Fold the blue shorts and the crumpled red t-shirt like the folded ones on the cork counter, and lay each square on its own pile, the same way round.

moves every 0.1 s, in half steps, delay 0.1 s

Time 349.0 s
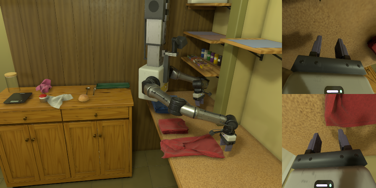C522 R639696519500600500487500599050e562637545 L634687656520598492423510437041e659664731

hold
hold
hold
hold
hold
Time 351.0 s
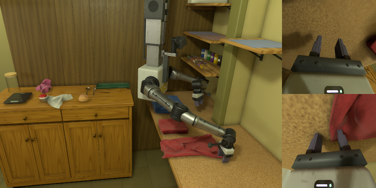C522 R637715516499600510488490599046e568649549 L632687656519598492423510438041e658664730

R499506504503500500500
R498506506504500501491
R499506509504500501500
R499508512504500501486
R499506512504500501500
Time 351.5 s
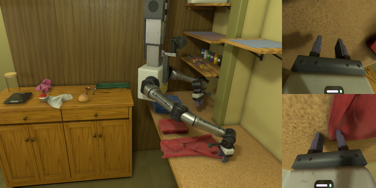C522 R637715516499599511488489599035e568650549 L633687655519598492423510438041e658664730

R499506512507500500494
R498506513507498500500
R498506513507500500494
R498506513507500500500
R499506512509500501494
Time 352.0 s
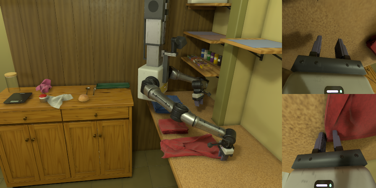C522 R637715518498599515488485598023e568650549 L633687655519598492423510438041e658664730

R498506513509500501495
R499506512507500500491
R497506515
R497504518
R497504515503500500491
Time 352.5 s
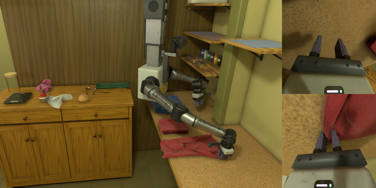C522 R637714520498598519487481597018e568651550 L633687655519598492423510438041e658664730

R499504509503500500493
hold
hold
hold
hold
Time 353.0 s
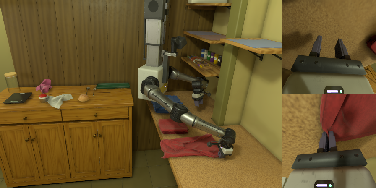C522 R636715521498598521487479597005e567651549 L633687656519598492423510438041e658664730

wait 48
R502498501497500500500
R502490504494500501500e496482495
R503480510491502499495
R503470512490502497500
R504468515491500499500
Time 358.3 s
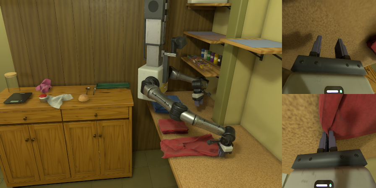C522 R637712523498599516488484598005e566648548 L633687656519598492423510438041e658664730

R505472513491500499500
R503480510
R500492503497500500500
hold
hold
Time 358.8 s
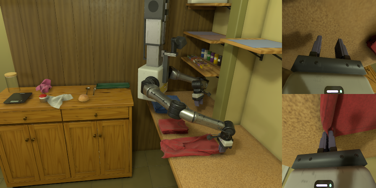C522 R637707525499599510488489599003e562643546 L632687656519598492423510438041e658664730

hold
R501498506488500499500
R503496512476500495500
R504494518472498495500
R505494521472500497500
R505492521472500497500
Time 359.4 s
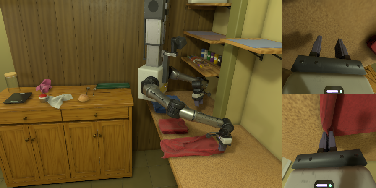C522 R638706528501600497487503599003e560640544 L632687656519598492423510438041e658664730

R505496521472500497500
R502502521475500497500
R501508523477500498500
R501512523477500498500e511488505
R504516522478500496500
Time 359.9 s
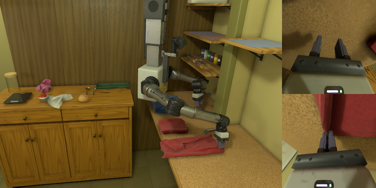C522 R639706533503596472488528595003e559637544 L632687656519598492423510438041e658664730

R502520521478500496500
R500522520477500498500
R501518516477500498500
R502512511478500496500
R501506506487500498500
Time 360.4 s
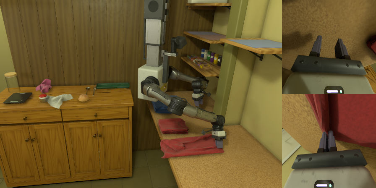C522 R639711539506588453489548587003e563637546 L632687656519598492423510438041e658664730

hold
hold
hold
R500498500500500500510
R499498502500500500512
R499498502
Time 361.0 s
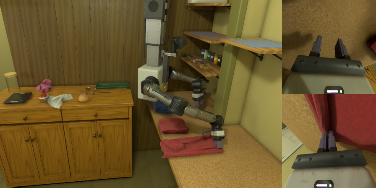C522 R639711540507585448489553584003e564637547 L633687656519598492423510438041e658664730

R500498503500500500520
R499496504
R500494507500500500523
R497494510504500501500
R498492516512500501513
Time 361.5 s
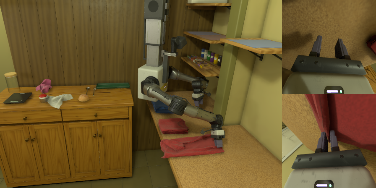C522 R639711541507585448489553584016e564637546 L633687656519598492423510438041e658664730

R496490522516500502500
R496488526515500503503
R493486530515500503500
R493486534516500502505
R491484540518500503500
